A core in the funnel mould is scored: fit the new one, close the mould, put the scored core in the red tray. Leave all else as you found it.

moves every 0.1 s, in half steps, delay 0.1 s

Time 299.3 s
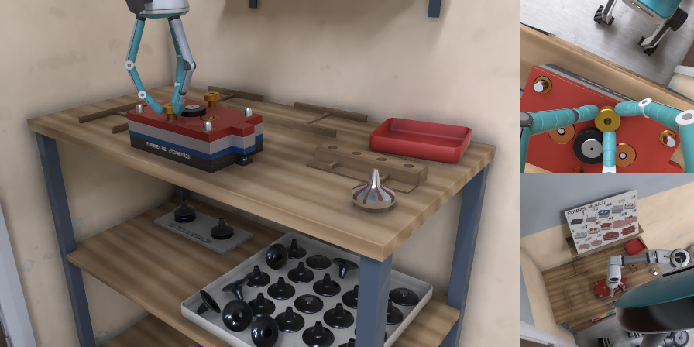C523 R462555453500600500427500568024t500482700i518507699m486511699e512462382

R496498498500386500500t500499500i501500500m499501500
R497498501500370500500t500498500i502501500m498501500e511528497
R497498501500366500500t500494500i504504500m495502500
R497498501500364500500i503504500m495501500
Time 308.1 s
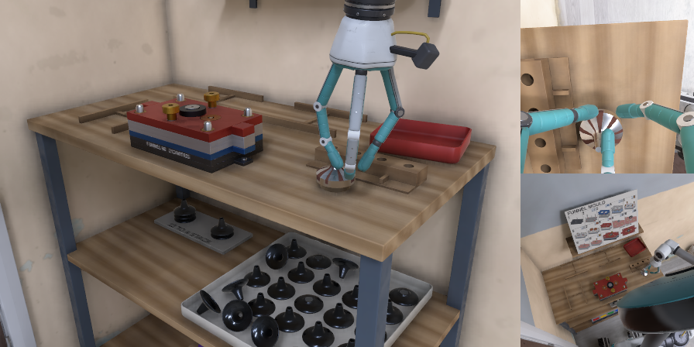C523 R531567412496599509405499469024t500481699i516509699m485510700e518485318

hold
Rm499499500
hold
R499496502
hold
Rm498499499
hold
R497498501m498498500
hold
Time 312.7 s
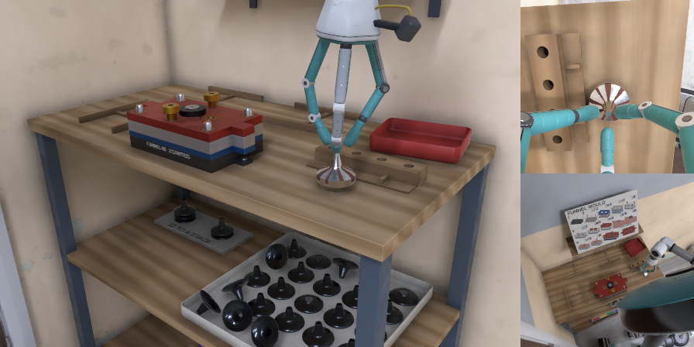C523 R527562419496599509405499469023t500482700i515509699m485509699e519483324

R496528500
R496518500
hold
hold
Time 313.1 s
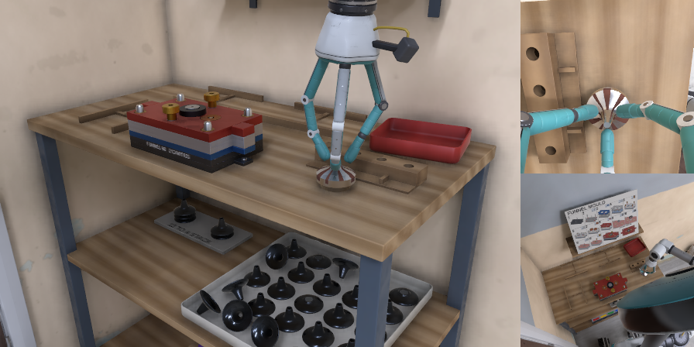C523 R527567419496599509405499469024t500481700i516509699m484509699e520484324

hold
Rt500504500i498499500m502499500
R496498498t500506500i496498500m504497500
Rt500506500i496497500
Rt500506500i496497500m504497500
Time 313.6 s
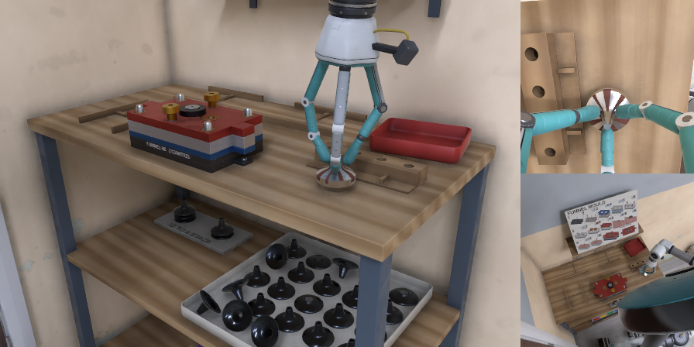C523 R527567419496599509405499469017t500486700i513508699m487507699e520484324

Ri496497500m504498500
Rt500508497i492496497m509495497
Rt500520491i477487488m523487488
Rt500527487i468482482m533481482
Rt500524489i471483485m530483484
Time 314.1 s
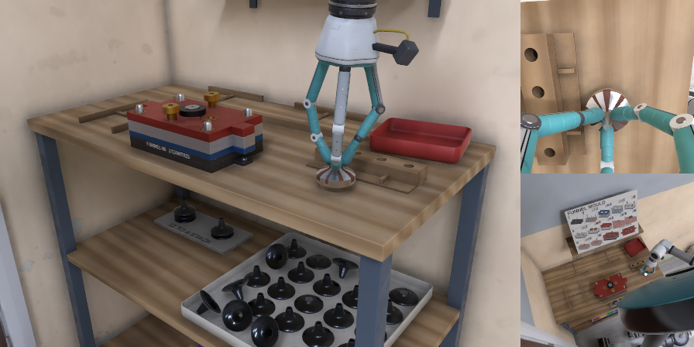C523 R527567419496599510405499469008t500490699i509505699m490505699e520484324

Rt500527487i466480481m534480480
Rt500530486i463478478m538478477
Rt500531485i461477476m540477476
hold
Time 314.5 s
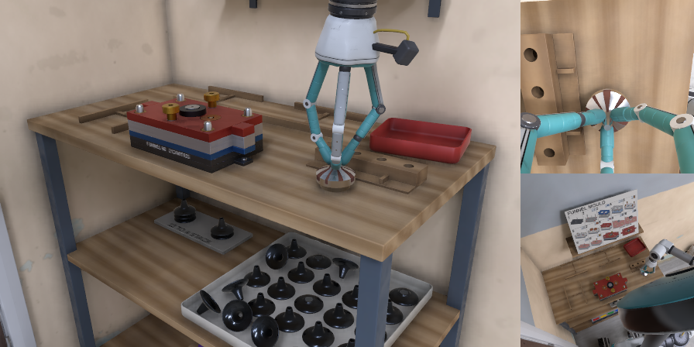C523 R527567418496599509405499469007t500491698i509505698m491505699e520484324

Rt500530486i462478477m539478477
R497492501t500528487i464479479m537479478
R497482501t500527488i465479480m536479479
R497464501503500499500t500526488i466480480m535480480
R499444502
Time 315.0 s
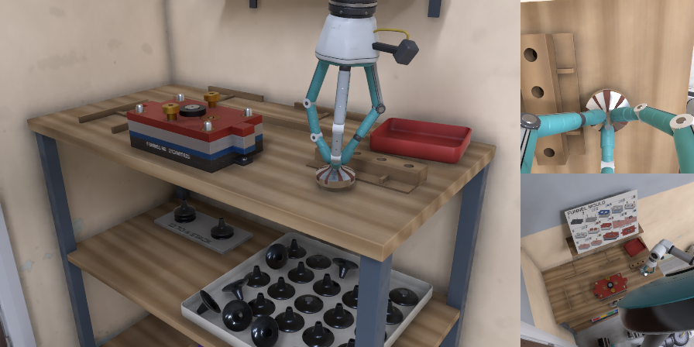C523 R527566419496599509405499469007t500492698i509505698m491505699e519484324

R505434503504500500500t500525489i466481481m534480480
R519434508504500502500i467481481
R544452519505500503500m534480481
R570470530506500501500t500524490i467481482e506490528
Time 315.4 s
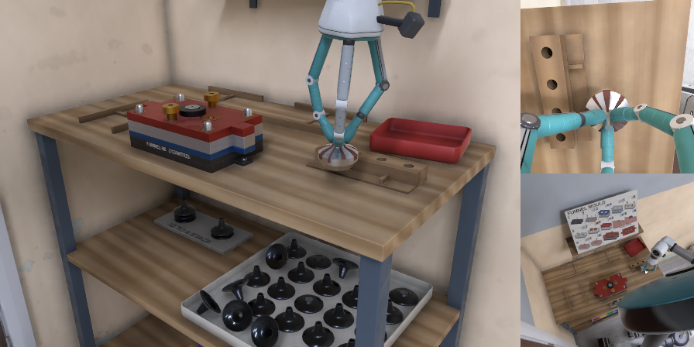C523 R529557419495599511405499469007t500492698i509505698m491506699e519482323

R591486542506500501500
R605494549506500501500
R610494556508500502500
R609496563
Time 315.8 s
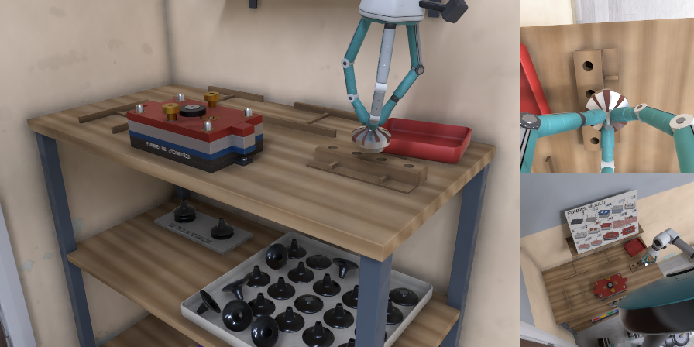C523 R545555427494599515405498469007t500492698i509505698m491506699e521482333

R603496571504500500500
R595496578
R584496581
R572498577502502496500
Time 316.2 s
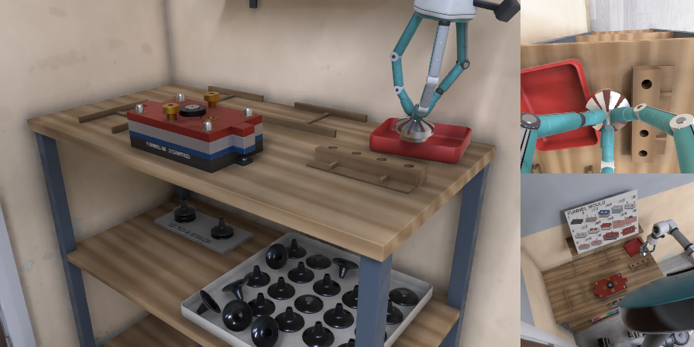C523 R564555439492598517405497469007t500492698i509505698m491506699e523484353

R553498562
R535496546
R516494525
hold
